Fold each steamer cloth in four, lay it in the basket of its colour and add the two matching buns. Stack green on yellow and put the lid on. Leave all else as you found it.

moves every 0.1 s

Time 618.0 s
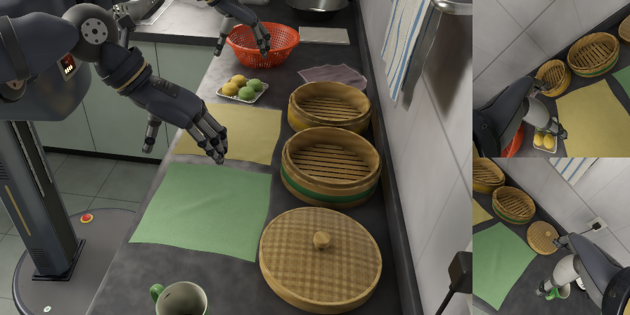C539 R477600380500600500600500497096t515488623i521606624m504606625r487607622l472604602e383553339 L501607487500600500400500503096t515512623i521394624m504394625r487393622l472396602e462578566

hold
R500497500 L500497500
R500491500e500491500 L500491500e500491500
R500483500e500483500 L500483500e500483500
R499477500e500479500 L499477500e500479500
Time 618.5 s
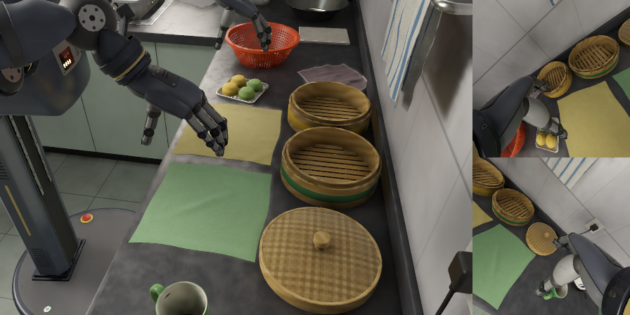C539 R477594380500600500600500497096t515488623i521606624m504606625r487607622l472604602e383549340 L502601487500600500400500503096t515512623i521394624m504394625r487393622l472396602e462574566

R499475500e500477501 L499475500e500478500
R500476500e500477501 L500477500e500478500
R500478501e500479500 L500479500e500479500
R500480501e500480500 L500480500e500479500
R500482500e500481500 L500481500e500480500
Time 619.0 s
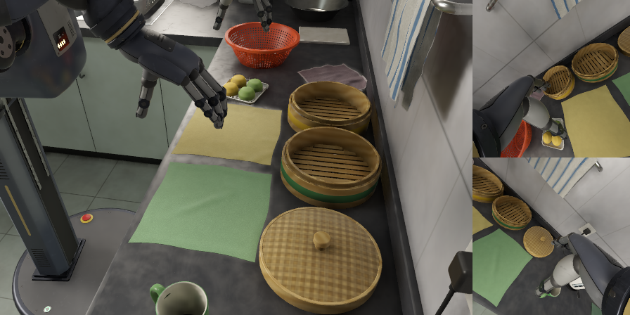C539 R477582380500600500600500497096t515488623i521606624m504606625r487607622l472604602e383537340 L501589487500600500400500503096t515512623i521394624m504394625r487393622l472396602e462562565

R500485500e500483499 L500484500e500483501
R500491500e501488498 L500491500e500488501
Re500495499
hold
hold
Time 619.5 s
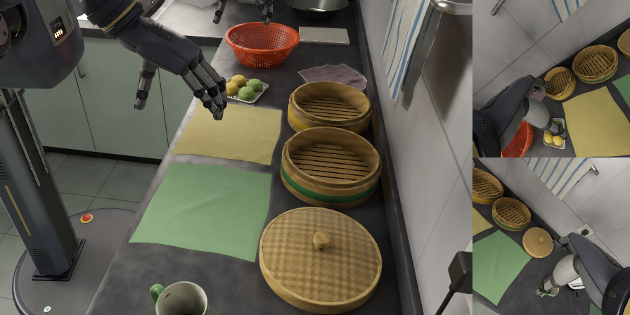C539 R477579380500600500600500497096t515488623i521606624m504606625r487607622l472604602e383532339 L502586487500600500400500503096t515512623i521394624m504394625r487393622l472396602e462557566

hold
hold
hold
Li501500500r500511501l500502501
Li502500500m501500500r500542494l502524507
Lm502500500r502564467l506554496
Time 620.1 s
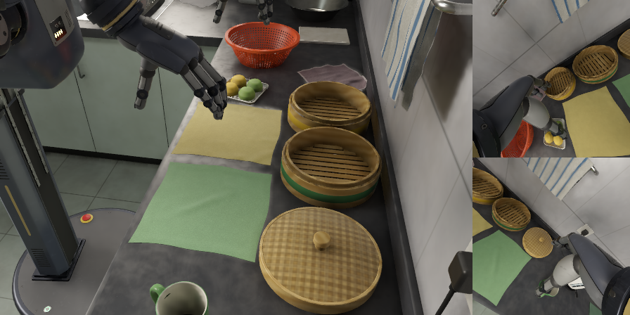C539 R477578380500600500600500497096t515488623i521606624m504606625r487607622l472604602e383532339 L502586487500600500400500503096t515512623i522395624m504394625r487421621l473409608e462557566

Li502500500r503553447l507562468
Lr502525453l504539454
Ll502513465
Ll501500485
Lr500500498l501500497
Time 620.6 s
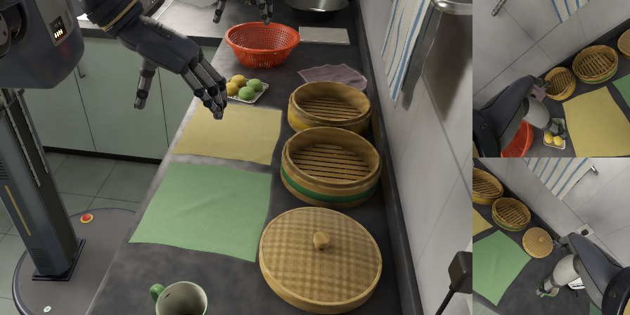C539 R477578380500600500600500497096t515488623i521606624m504606625r487607622l472604602e383532339 L502586487500600500400500503096t515512623i524395624m506394625r490460568l479461563e462557566

Lr500500498l501500498
Ri501500500r500489501l500498501 Ll500500498
Ri502500500m501500500r500458494l502476507
Rm502500500r502436467l506446496 Ll500500498
Ri502500500m502500500r503448447l507438468
Rr502476454l504461454 Ll500500498
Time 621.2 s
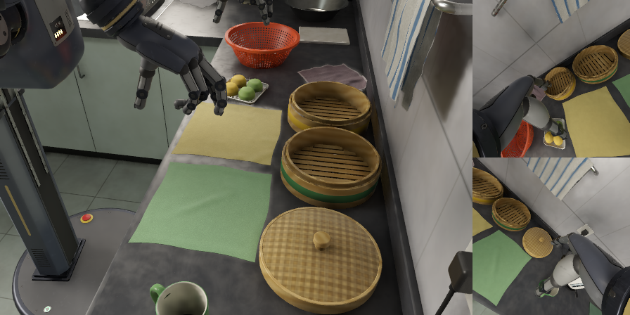C539 R477578380500600500600500497096t515488623i523605624m506606625r489544592l477551599e383532339 L501586487500600500400500503096t515512623i524395624m506394625r490460566l479461561e462557566

Rr501496475l502487462
Rr500500493l500501484
Rt500501500i500499500m500499500r500500496l501500495 Lt500499500i500501500m500501500
R500505500t500509501i500488501m500491500r500500498l501500497 L499504497500501500500t500491501i500512501m500509500
R500513501t500511501i500485501m500488500 L497512492500502500500t500488501i500515501m500512500
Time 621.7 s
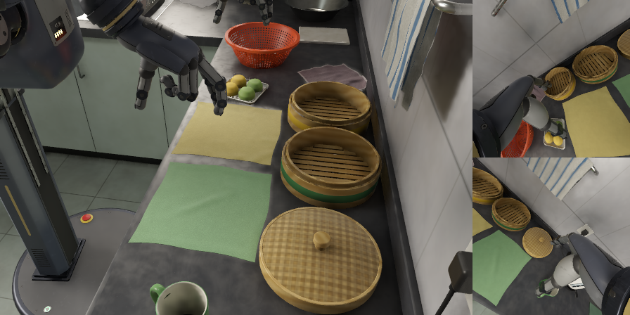C539 R477579380500600500600500497096t515490623i524602625m506604625r490540566l479539561e383532339 L501586487500600500400500504096t515510623i524398625m506396625r490460566l478461559e462557565

R500525502t500515501i500487500m500488500l500500499 L495522484500504500500t500485501i500514500m500512500
R500535502t500513500i500489500m500488500 L494531477500506500500t500488500i500512500m500512500
R500541502t500513500i500488500m500488500 L493536473500507500500t500488500i500512500m500512500
R501543502t500514500i500488500m500488500 L492538472500507500500t500486500i500512500m500512500
R500543502t500506500i500495500m500488500e505509496 L492538472500507500500t500494500i500505500m500511500e507517483
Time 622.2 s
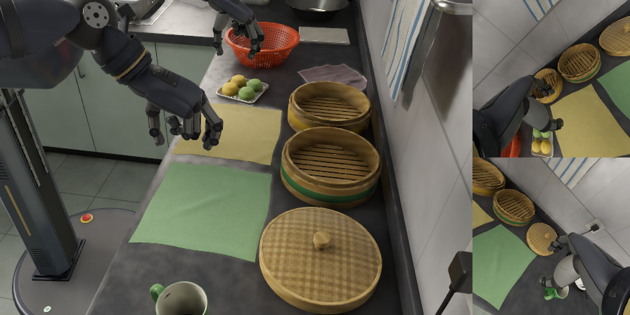C539 R477598381500600500600500497056t515511624i524580625m506584625r490540566l479539560e386539337 L498603474500600500401500515056t515489624i524420625m506416625r490460566l478461559e466566558

R500543503t500504500i500496500m500495500e510520494 L492538472499507500500t500496500i500503500m500505500
R500543503t500503500m500496500e512527493 L492537472499507499500t500497500i500501500m500504500
R500543502t499500500i500499500m500499500e513523496 L492538472500508499500
R500543502t500508499i500496499m500495499r500500499l500500499e513516498 L491538472500507500500t500494499i500504499m500505499r500499499
R501541503t501500500i500499500m500499500r500501500l501500500e517508500 L492537472499507500500t500500499i500501500m501500500r500499500
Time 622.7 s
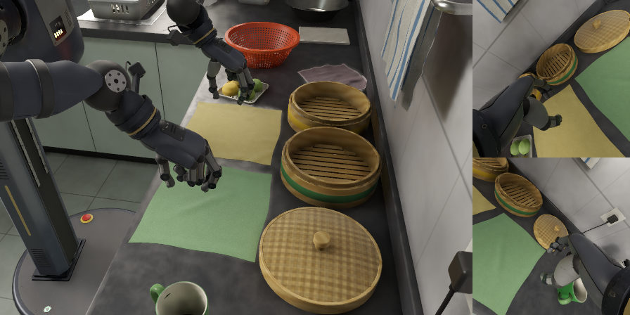C539 R477622383500600500600500497045t515516624i524576625m506577625r490540566l478539560e393549334 L493624459500600501404500528044t515483624i524424625m506424625r490460566l478461559e469576547

R501541503t501507499i500496500m500496499r500500499l501500499 L492537472499506500500t500493499i500504500m500504499r500500499l501499499
R500540503t500498500i500502500m500501500r500500501l501500500 L491536471500505500500t500502501i500498501m500499501r500500501l501500500
R500538503500499499500 L491535470500504500500t500501501m500499500
R500535503i500502500 L491533469i500498500
R499528502500500500500 L492527474
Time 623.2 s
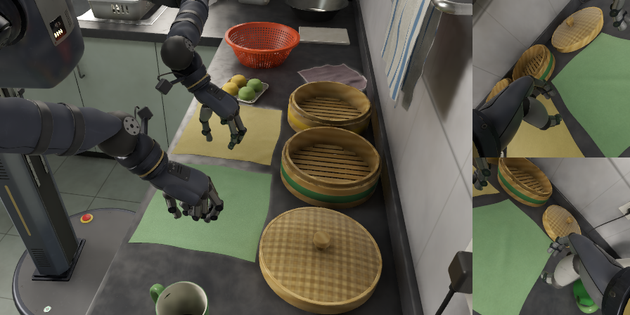C539 R478644384500600500600500498043t515518624i524576625m506576625r490540566l479539559e405552336 L489644442499600500407499536043t515482625i524424626m506424625r490460566l479461559e468588532

R499519502 L494519481
R500510502e510500503 L497510490
L498503496
L500500500
hold
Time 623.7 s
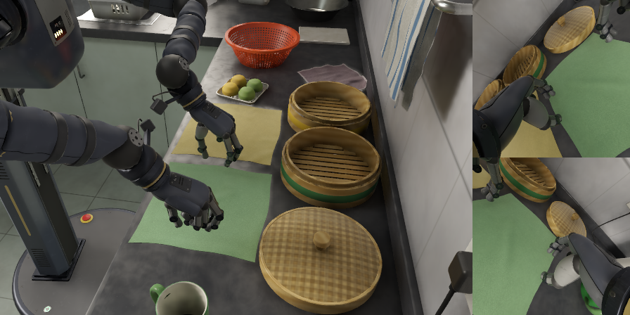C539 R478649385500600500600500497044t515517624i524576625m506576625r490540566l479539559e410553337 L487650437500600500407500536043t515482625i524424625m506423625r490460566l479461559e467592526

hold
R500506500 L500505500
R500515500e512501504 L500514500e498504499
R500520500e518501506 L500520500e498505498
R500520500e518502506 L501520500500501499500e497509499
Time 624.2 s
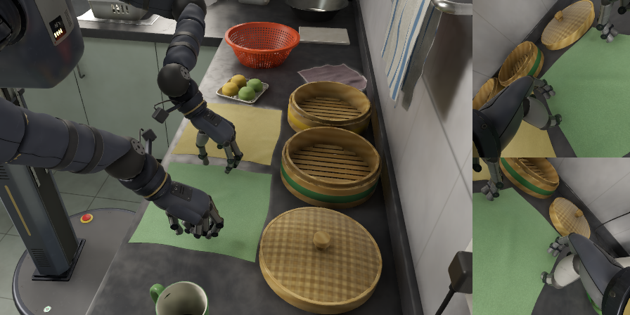C539 R478656385500600500600500497044t515517624i524576625m506576625r490540566l479539559e414553339 L487656437500600500407500536043t515482625i524424625m506423625r490460566l479461559e466594526

R500515500e512502505 L500514500e497508499
Re504501501 L499506500
hold
hold
hold
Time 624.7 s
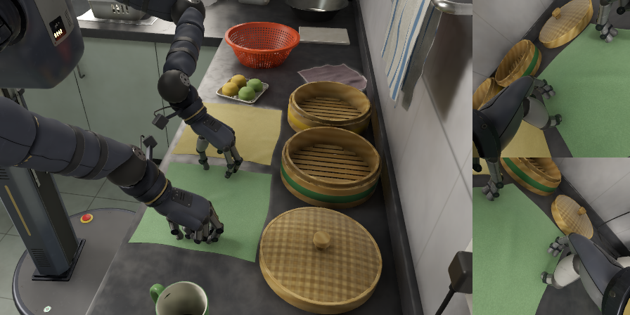C539 R477659385500600500600500497044t515517624i524576625m506576625r490540566l479539559e417554340 L487659436501600500407501537043t515482625i524424625m506423625r490460566l479461559e466596526

R500502500e503498501 L501501500
R500503500e505497502 L500502500
Re504498502
Rm501501501
R500502500t500500501 Lt500501500
hold
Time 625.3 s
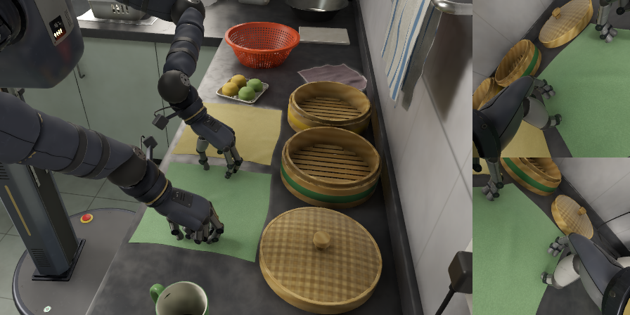C539 R478659385500600500600500497044t515517624i524576625m507576625r490540566l479539559e419553341 L487659436501600500407501537043t515482624i524424625m506423625r490460566l479461559e466596526

Rt500504500i500496500m500497500 Lt500495500i500504500m500504500
R500503500t500505500m500495500 L501502500i500505500
Rt500505500i500496500e504498502 L502502500m500505500
Rt501505500i500496500m500495500 L501502500t500495500i500505500m500504500
Rt501505500i500496500m500495500e504498502 Li500505500m500504500
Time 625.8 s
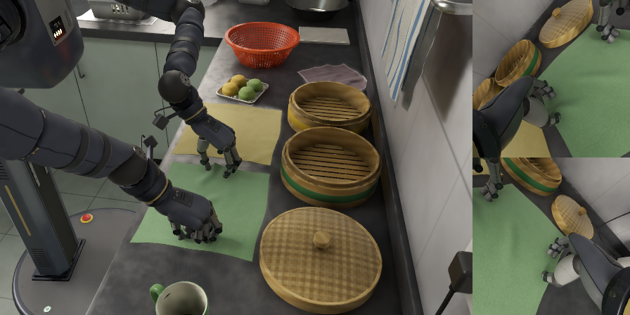C539 R478659385500600500600500497035t514520625i524571625m507570625r490540566l479539559e420552341 L487659436501600500407501537033t514478625i524430625m506429625r490460566l479461559e466596526

Rt501505500i500496500m500495500 Lt500495500i500505500m500504500
R500503499t501505500i500496500m500495500 Lt501495500i500505500m500504500
Rt500505500i500496500m500495500 Lt501495500i500505500m500504500
Rt500506500i500496500m500495500 Lt501495500i500505500m500504500
Rt500506500i500496500m500495500 Lt500495500i500506500m500504500
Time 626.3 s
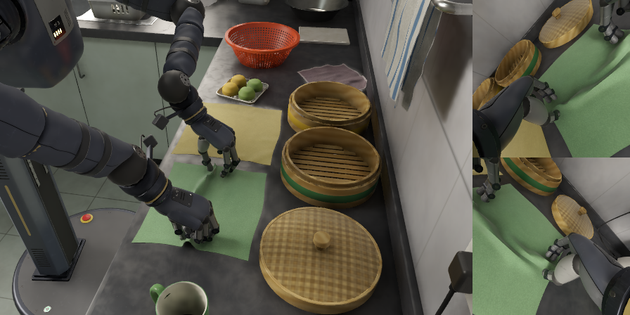C539 R477659385500600500600500497023t514525625i524565625m507562625r490540566l479539559e421551342 L487659436501600500407501537021t515472625i524437626m506435625r490460566l479461559e466596526

Rt501506500i500496500m500495500 Lt500495500i500506500m500504500
Rt501506500i500495500m500495500 Lt500495500i500506500m500504500
Rt501506500i500495500m500495500 Lt500495500i500506500m500505501
Rt500507499i500495500m500495500 Lt500494499i500506499m500505500
Rt500507499i500495500m500495500 Lt500494500i499507500m500505500
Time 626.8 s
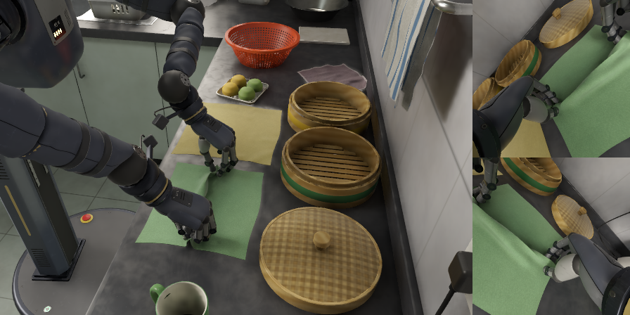C539 R477659385500600500600500497009t515533625i524558625m507555625r490540566l479539559e421551342 L487659436501600500407501537006t515465624i524445626m506442626r490460566l479461559e466596526

Rt500506500i500495500m500495500 Lt500495500i499506500m500506500
Rt500504500i500495500m500495500 Lt500495500i499506499m500505500
Rt500504500i500495500m500495500 Lt500493499i500506498m500506499
Rt500506500i500495500m500494500 Lt500497499m500507499
Rt500507500i500494499m499497500 Lt501490497i498505498m500505498r500500499
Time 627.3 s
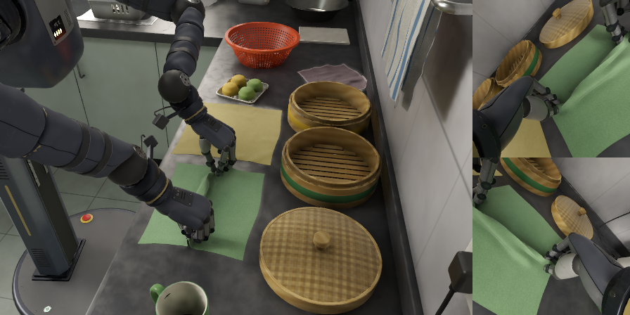C539 R478659385500600500600500498001t515535625i524552626m507550626r490540566l479539559e421551342 L487658436501600500407501537002t515464626i525449626m507446627r490460566l479461559e466596526

Rt501510497i498495498m499495497 Lt502475491i496512496m499511494r500500497l500499498
Rt502526490i496487495m498487493r500500498l500500498 Lt504462482i494518492m498516490l500500497
Rt505538481i494482492m497481489r500500497 Lt505458478i493520491m498518489r500500497l501500497
Rt505541478i493480490m497479487l501500497 Lr500500497l501499497
Rr500500497 Li494519491r500500497l501499498
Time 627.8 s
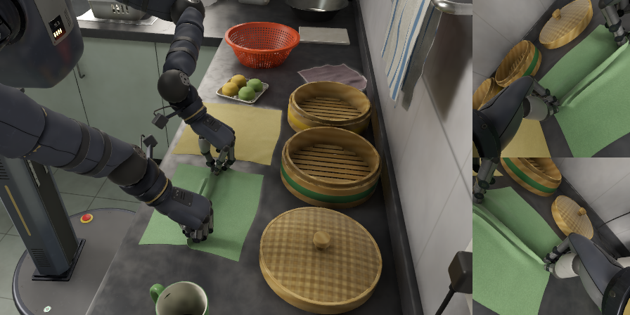C539 R478659385500600500600500498000t515537625i524548625m506548626r490540564l479539557e421551342 L487658436501600499407501537000t515463625i524451625m506450624r490460563l479461556e466596526

Rm497481488r500500497l501500497 Lt505458478m499516490r500500497l500500498
Ri493482491 Lr500500497l500500498
R499502499r500500497l500500498 L501502502l500500498
R500498499r500500497l500500498 L501498502r500499497l500499498
R501491499l500500498 L502492501l500499498
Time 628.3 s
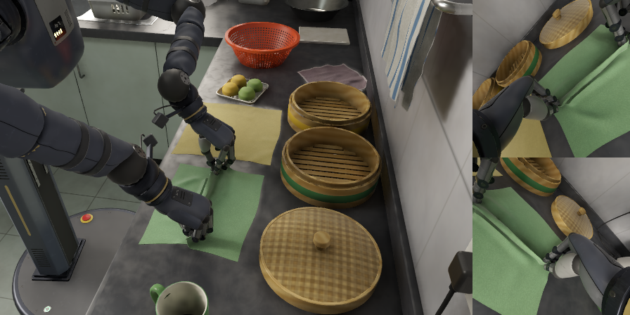C539 R478658385500600500600500497000t515538625i525548625m507549626r490539559l479539553e420551342 L487657436501600500407501537000t515462625i525452625m505450624r490459558l479460553e466595526

R502483499r500501498l500501498e495486501 L503484500
R505475498e496477504 L506475500r500499499l500499499
R511469498r500501499e499470508 L511468498
R516464498r499501499l500501499e501464512 L515464497r500499499
R518462498e502459517 L518462496r499499499
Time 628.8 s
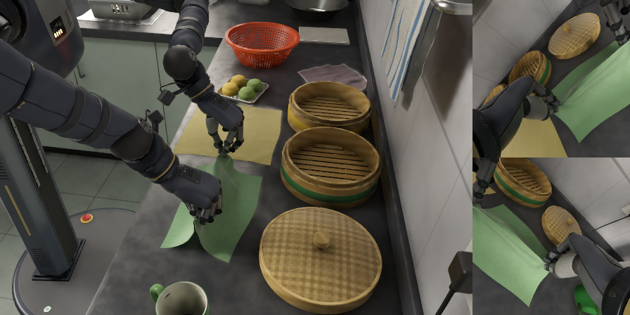C539 R483642384500600500600500497000t515538625i524548625m507549626r490541557l479541552e419538345 L493641435501600500407501537000t515462625i525451625m505450624r490458556l478459551e468588526

R519461497r499501499l500501499e503457522 L518461496
R518462497r500501499l500501499e503458525 L517462496r500499499
R514469498r500502499e502466522 L514469497
R510479499e502477517 L509479498
R505490499e501488510 L505490499
